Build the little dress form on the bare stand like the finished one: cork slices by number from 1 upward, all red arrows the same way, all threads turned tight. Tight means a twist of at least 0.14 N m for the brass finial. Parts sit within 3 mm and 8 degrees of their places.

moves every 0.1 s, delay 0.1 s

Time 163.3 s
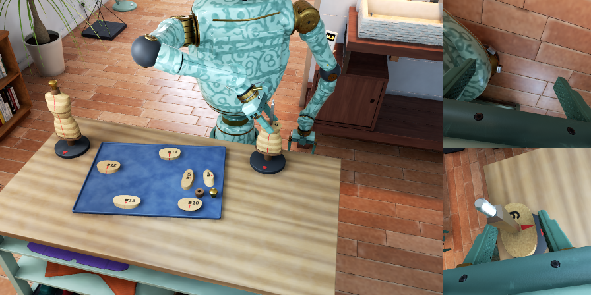C541 R538719525562577482472500404058e439647524 L596858651500600500598500479110e612732644

R472484503
R457486499500498500500e453488521
R448496490500497500500e443496527
R446509478501496500500e444520527
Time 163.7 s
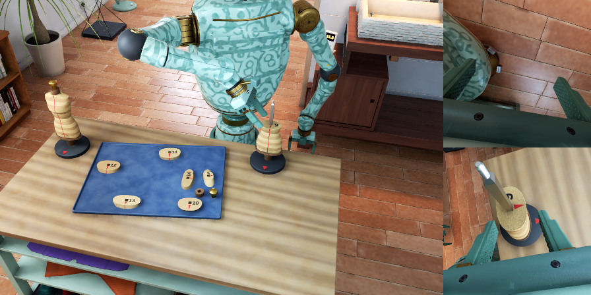C541 R523713525562576483474499404058e419643533 L596858651500600500598500479110e612733644

R449519468501495500500e447536526
R450522463500495500500e459533525
R451521462500495500500
R453520460500494500500
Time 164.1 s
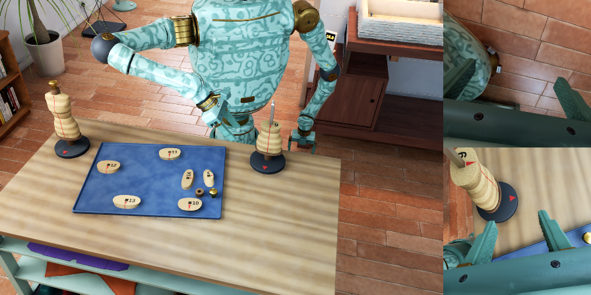C541 R500721511563576487480500402058e400657544 L596858651500600500598500479110e611732644

R454521459500494501500
R455521458499495501500
R455521458499495500500
R455521458499495500500
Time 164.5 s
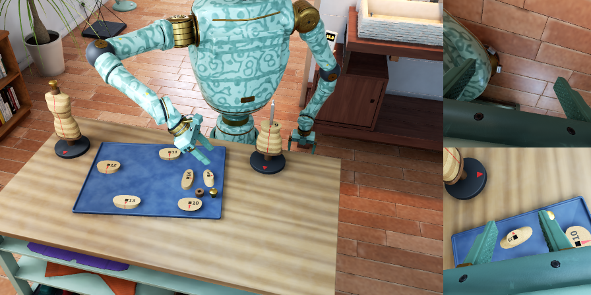C541 R482729495564577492487501401058e397662546 L596858651500600500598500479110e611732644

R458525461499496500500
R463531466499496500500
R470530474499497501500
R480524483499498501500
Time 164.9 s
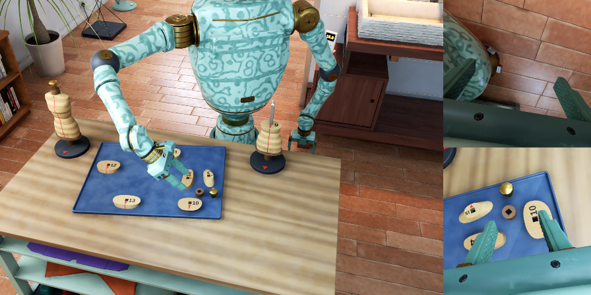C541 R461742477565576497494501400058e403671540 L596858651500600500598500479110e611732644

R490515491
R496507496
hold
hold
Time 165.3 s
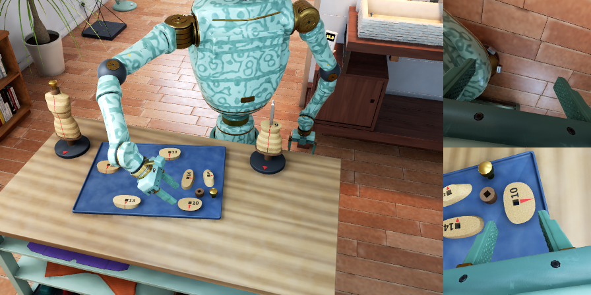C541 R457748473565576497495500400058e406674538 L596858651500600500598500479110e611732644

hold
R500507500
R501516500
R501519500
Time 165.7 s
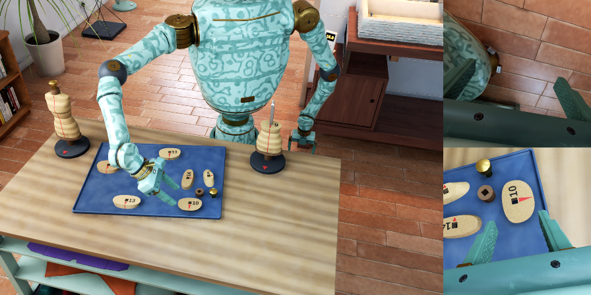C541 R457752473564577497495500400058e407676537 L596858651500600500598500479110e611732644

R501517500e507506495
R504511500
R509505499
R511502500
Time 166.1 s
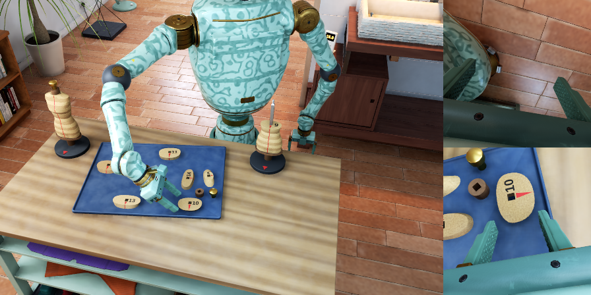C541 R459757473564577497495500400058e409678536 L596858651500600500598500479110e612733644

R512501500
R512500499
R512499499
R512499499
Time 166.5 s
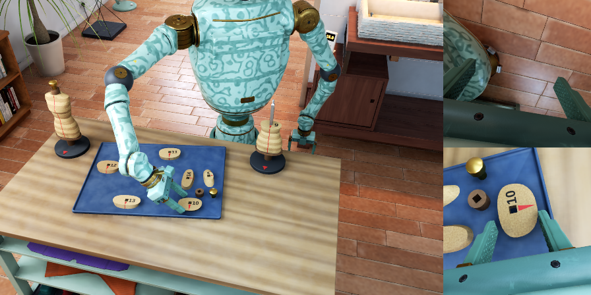C541 R464757473564577497495500400058e411678535 L596858651500600500598500479110e612732644

R512500500
R511501500
R509502499
R505502500
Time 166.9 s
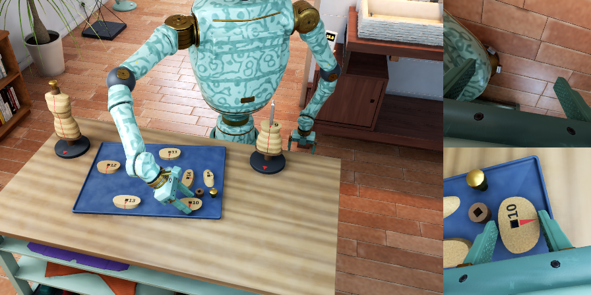C541 R469758472564577497495500400058e413679533 L596858651500600500598500479110e612732644

hold
hold
R500499500500500500489
hold
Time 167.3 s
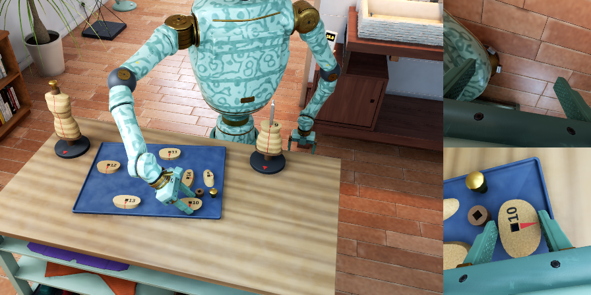C541 R470758472564577497495500400058e414679533 L596858651500600500598500479110e612732644

hold
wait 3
R500487500
R502473501
R509459507500501500500
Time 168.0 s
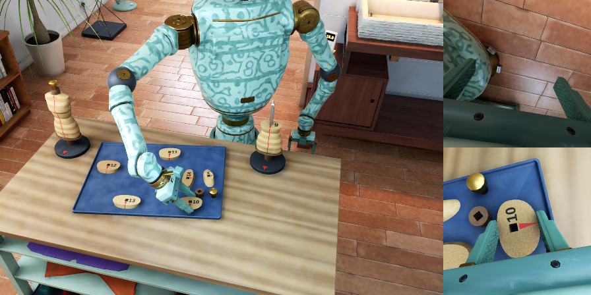C541 R470756472564577497495500400053e413678533 L596858651500600500598500479110e612733644

R518450515500502500500
R525447521500502500500
R529447524501502500500e489467510
R531447525501503500500
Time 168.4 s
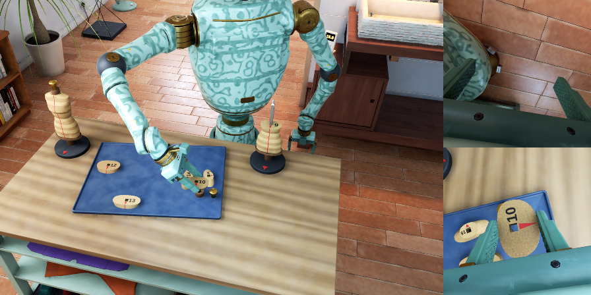C541 R477736477564577494492499400053e406666537 L596858651500600500598500479110e612732644

R531447525501503500500
R531447525500503500500
R532447526500503500500
R534451528501503500500
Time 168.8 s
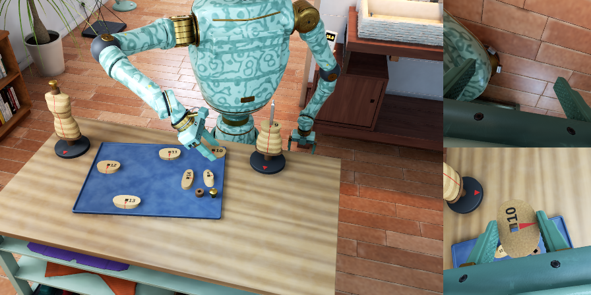C541 R491712488564577491487499401053e404653541 L596858651500600500598500479110e611732644

R537456530501503500500
R542463533500504500500e518467498
R545471536500505499500
R548479538501505499500
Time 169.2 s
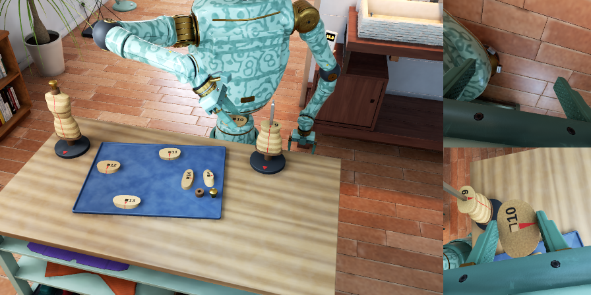C541 R510691503563577487481499402053e412636540 L596858651500600500598500479110e611732644

R549485538501505500500
R547490537500505500500
R543495534500505499500e544469500
R528506523e533481500
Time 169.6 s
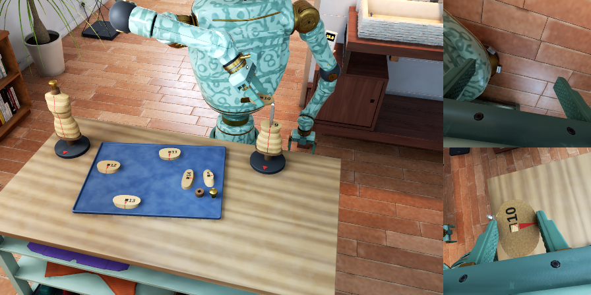C541 R532685520561577483474499404053e431622538 L596858651500600500598500479110e612732644

R513515511
R503512503
hold
R500500500500501500500
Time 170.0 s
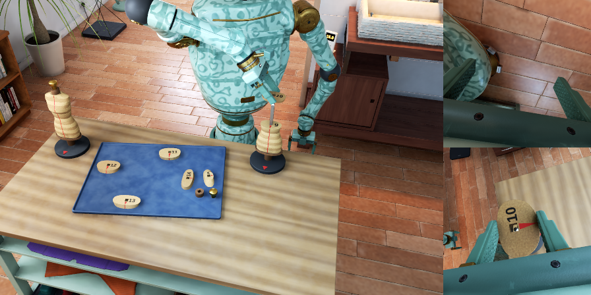C541 R537689524562576482472500404053e436620538 L596858651500600500598500479110e612732644

hold
hold
hold
R499499500
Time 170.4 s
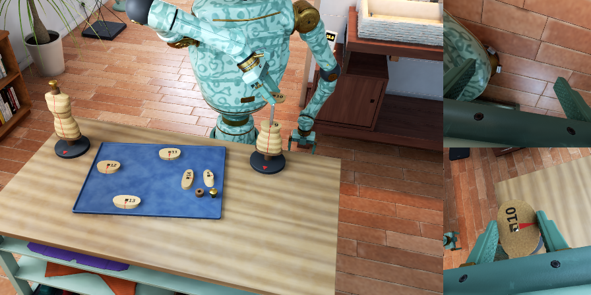C541 R537689524562577482472500404053e436620538 L596858651500600500598500479110e612732644

R500500501
R500502501500501500500
R500506500
R500511500500501500500
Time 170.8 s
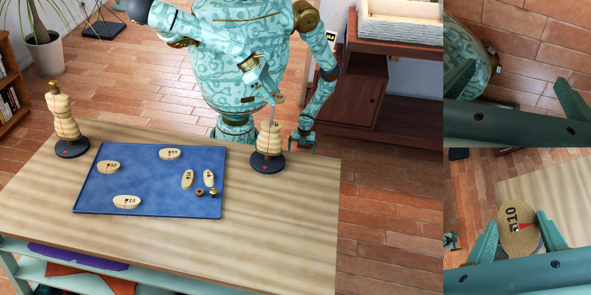C541 R537690524562576481471500404053e436620538 L596858651500600500598500479110e612732644

R500514501
R500515501
R500520500
R500529500
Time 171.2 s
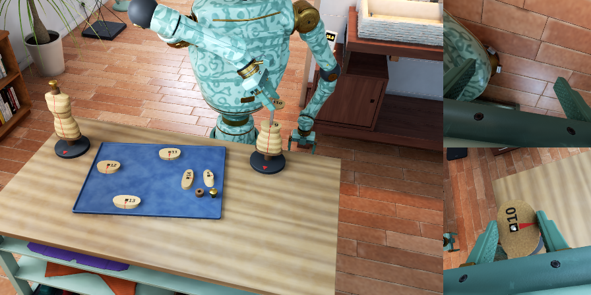C541 R537698525561577481470500405053e439624534 L596858651500600500598500479110e612732644

R500534500
R500535500e506524485
R500529500
R500519500
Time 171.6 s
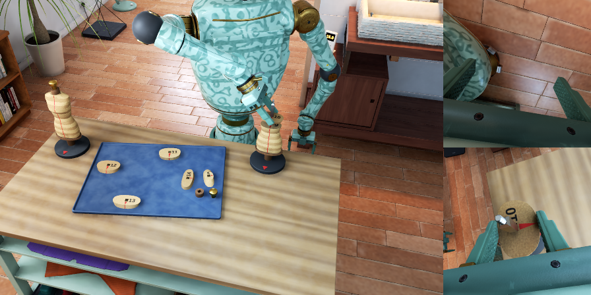C541 R538711525561577481470500404053e441631529 L596858651500600500598500479110e612732644

R500510500
R500504500
hold
hold
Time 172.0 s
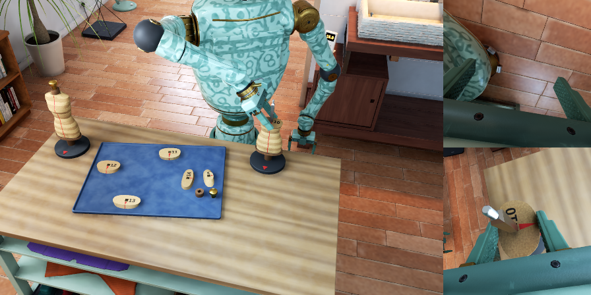C541 R538715525562576481470500405053e441637527 L596858651500600500598500479110e612732644

R500501500500500500512
hold
hold
hold
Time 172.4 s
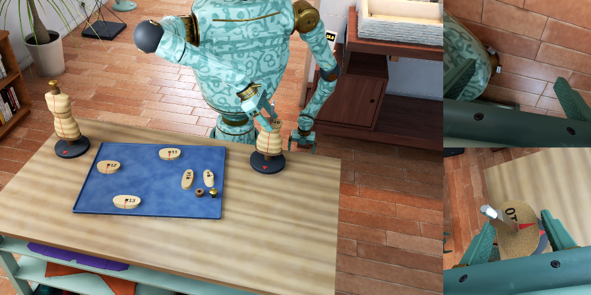C541 R538716524562576481470500405065e441637527 L596858651500600500598500479110e612732644

R494495502
R486488505
R473485505
R458485503500498501500e450499518
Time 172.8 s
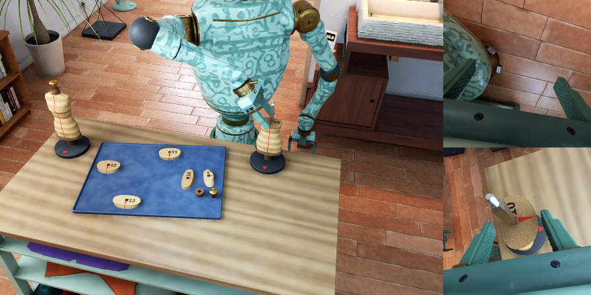C541 R533712526562576481470500404065e438635528 L596858651500600500598500479110e612732644

R449494497501496500500e435518521
R446510488501494500500e435538522
R445522485500493500500e439547527
R444525488500493500500e443550535
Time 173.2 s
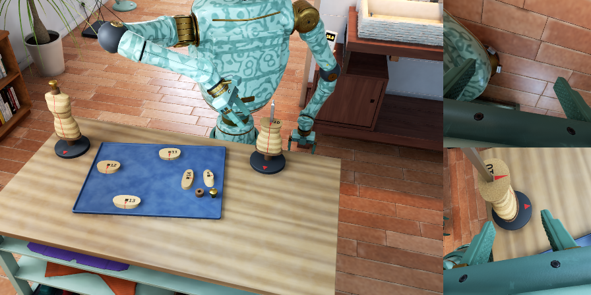C541 R511713523563576485477500403065e413642537 L596858651500600500598500479110e612732644

R443525497500493500500e450548544
R441525505500493501500e457538550
R442524511500493501500e465530554
R444523516500493501500e471524556
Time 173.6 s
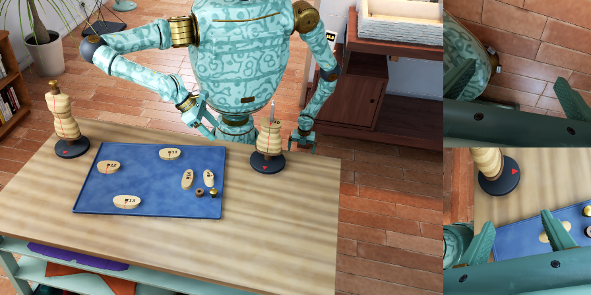C541 R485724522564576491487500401065e390662556 L596858651500600500598500479110e612732644

R444524520500493500500e477518555
R445525521500493500500e485513553
R449529518500494501500e491510543
R456534512500495501500e495504526
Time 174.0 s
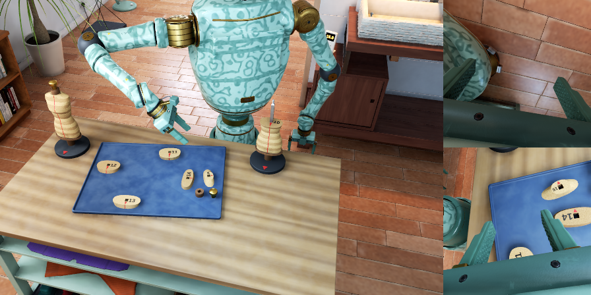C541 R461735531565576498497499400065e379671581 L596858651500600500598500479110e612732644

R465533506501496501500e498498509
R476525503e500497499
R487515501500499501500e500496497
R495506500
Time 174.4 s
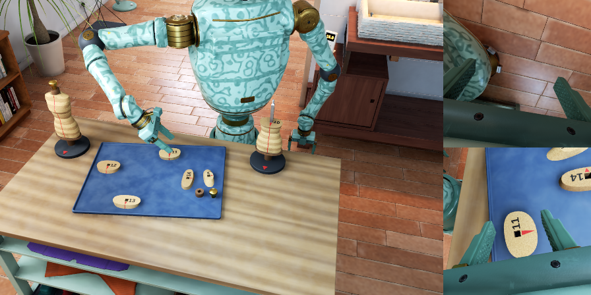C541 R448747534565576501501500400065e378672588 L596858651500600500598500479110e612732644

R499501500
hold
R500500500
R500504500
R501510501
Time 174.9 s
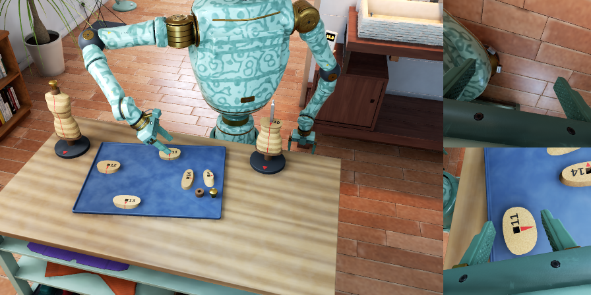C541 R447748534564577501502500400065e378671587 L596858651500600500598500479110e611732644

R502514502e501497488
R501515502e502496486
R500515501e502498487
R500513500
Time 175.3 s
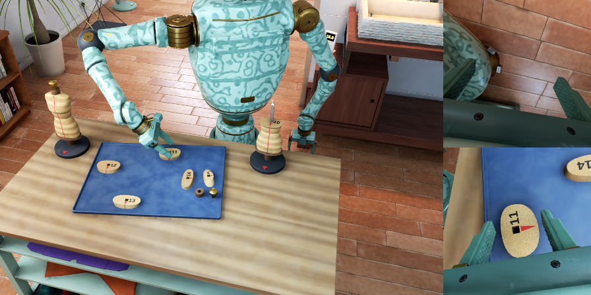C541 R447754535564577501502500400065e379670581 L596858651500600500598500479110e612732644

R500509500
hold
hold
R500500500500500500484
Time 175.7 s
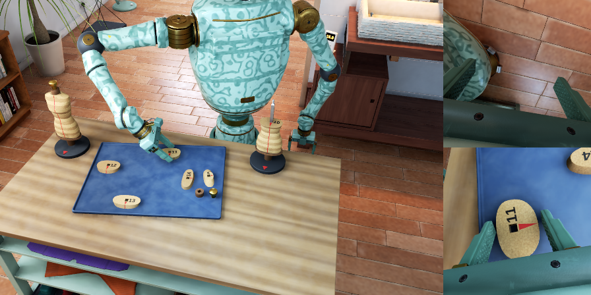C541 R447758534564577501502500400065e380670580 L596858651500600500598500479110e612732644

hold
hold
hold
R500500501500500500494
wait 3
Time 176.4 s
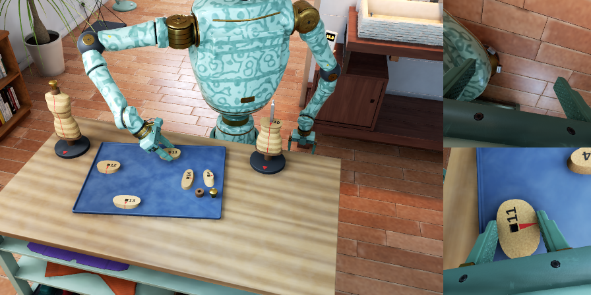C541 R447758535564577501502500400054e380670580 L596858651500600500598500479110e612732644

R500488500
R501475500
R505461499
R511451496500501500500
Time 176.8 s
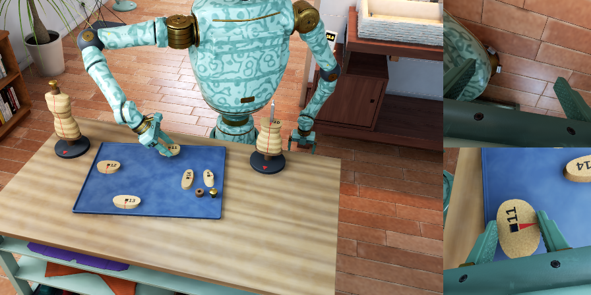C541 R448750534564577501502500400054e379669583 L596858651500600500598500479110e612732644

R522449490500503500500
R533451485500504499500
R539454483500504499500
R541456482500505500500
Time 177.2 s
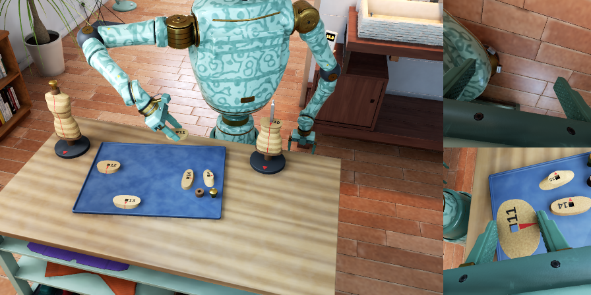C541 R459728529564577498497500400054e378667585 L596858651500600500598500479110e612732644

R543456484500506499500
R543456487500506499500
R543457491500506500500
R544457495500506499500e518488459
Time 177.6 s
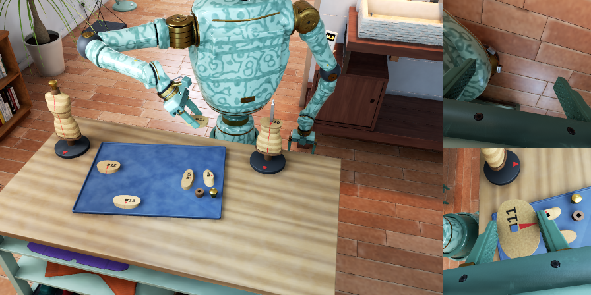C541 R477709522563577492488500401054e382667570 L596858651500600500598500479110e612732644

R544457502500505499500e522482461
R544458508500505500500
R547463512500506500500
R551469512500506499500
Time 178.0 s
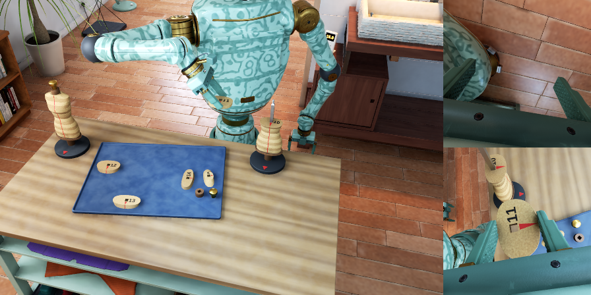C541 R497690524562577487480500402054e392659552 L596858651500600500598500479110e612732644

R555482507500504499500
R558496501500503499500e554481462
R556506497500503499500
R550512496500503499500
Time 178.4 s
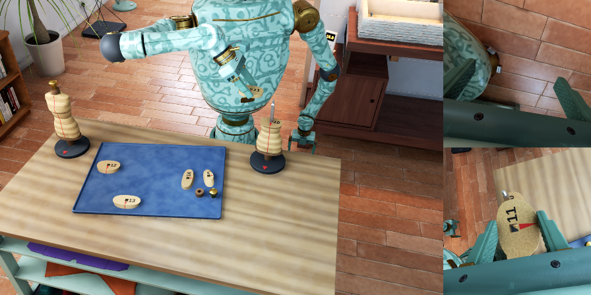C541 R525685526561577483474500404054e419648531 L596858651500600500598500479110e611732644

R538511496
R525508496
R511505498
hold
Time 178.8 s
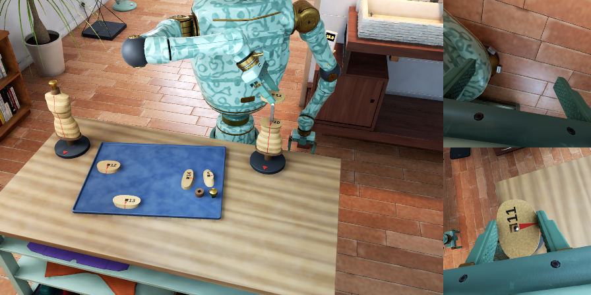C541 R537689524562577482472500404054e431648526 L596858651500600500598500479110e611732644

hold
hold
hold
R500502500500501500500
R501505500
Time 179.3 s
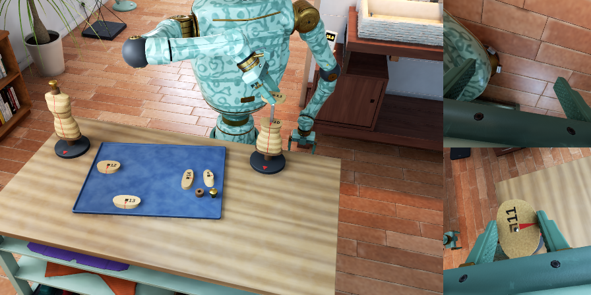C541 R537689524562577482472500404054e432649526 L596858651500600500598500479110e611732644

R501508500
R500511500
R500513501
R500515500
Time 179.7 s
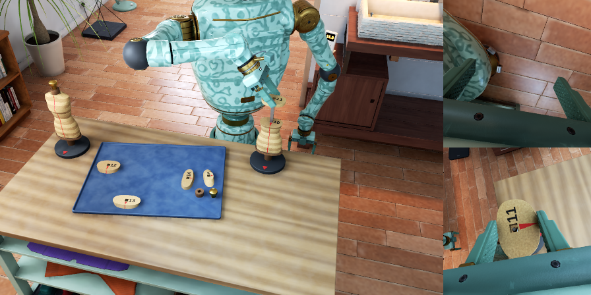C541 R538693524562577482471500404054e432652525 L596858651500600500598500479110e611732644

R500521500
R500528500
R500530500e502513498
R500529500
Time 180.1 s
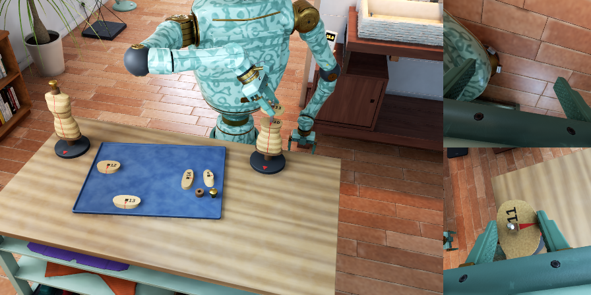C541 R538704524562577482471500404054e432657524 L596858651500600500598500479110e611732644

R500522500
R500514500
R500506500
hold
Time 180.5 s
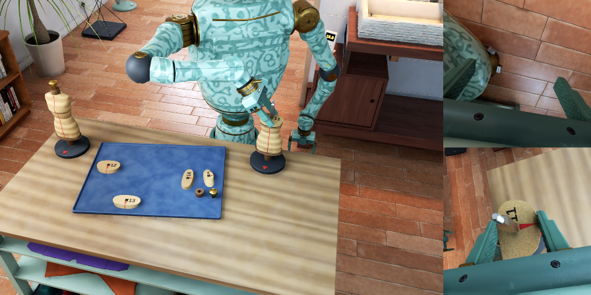C541 R538712525562576482471500404054e433661523 L596858651500600500598500479110e611732644

hold
hold
R500500500500500501512
hold
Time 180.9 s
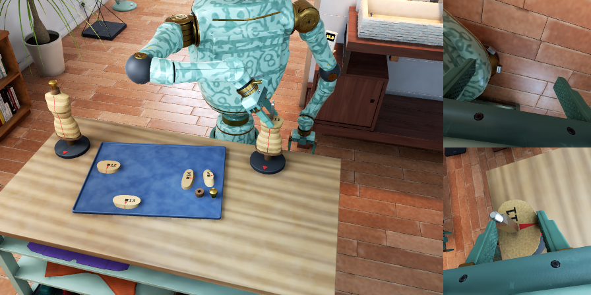C541 R538712525562576481471500404059e433661523 L596858651500600500598500479110e611732644

hold
hold
R495495502
R486488505
